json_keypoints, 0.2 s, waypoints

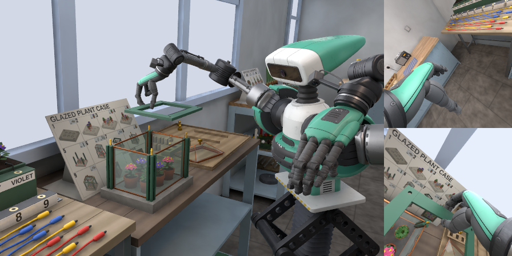R 555 -284 276, -1 -1 -100, 78 -62 0, 23, tips 15 25 124, 23 63 125, 8 64 125, -10 43 56, -22 42 51. L 299 484 302, 0 1 -100, -91 -42 0, 96, tips 15 12 123, 21 -106 124, 4 -106 125, -13 -107 122, -28 -104 102. Base. Camera 648 1028 550, -20 -94 -26, -98 19 5
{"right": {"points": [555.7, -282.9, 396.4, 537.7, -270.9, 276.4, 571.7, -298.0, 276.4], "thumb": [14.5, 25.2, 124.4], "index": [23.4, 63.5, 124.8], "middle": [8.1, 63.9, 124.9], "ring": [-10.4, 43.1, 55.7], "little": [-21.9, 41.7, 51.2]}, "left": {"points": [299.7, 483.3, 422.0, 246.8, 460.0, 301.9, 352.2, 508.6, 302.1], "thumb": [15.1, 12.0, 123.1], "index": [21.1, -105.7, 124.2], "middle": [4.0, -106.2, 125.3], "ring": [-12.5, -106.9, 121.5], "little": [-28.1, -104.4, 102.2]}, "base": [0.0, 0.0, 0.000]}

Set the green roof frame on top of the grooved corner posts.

{"right": {"points": [583.3, -232.8, 397.1, 571.4, -225.1, 277.0, 593.8, -242.8, 277.1], "thumb": [18.7, 65.4, 106.3], "index": [20.7, 44.8, 117.8], "middle": [5.4, 44.0, 115.0], "ring": [-10.7, 42.6, 55.8], "little": [-21.2, 40.8, 52.1]}, "left": {"points": [299.7, 483.7, 421.7, 246.8, 460.2, 301.6, 352.2, 508.8, 301.8]}}
